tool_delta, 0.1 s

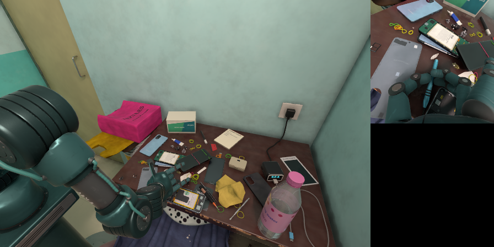R -123 609 443, 1 64 77, 95 -24 20, 1, tips 0 -12 130, 35 102 129, 12 5 131, -12 10 131, -35 100 132. Camera 621, -3 58 81, 100 5 0

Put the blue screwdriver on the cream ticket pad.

R503500499500500501499t500502497i500496504m500499499r500496498l500500499
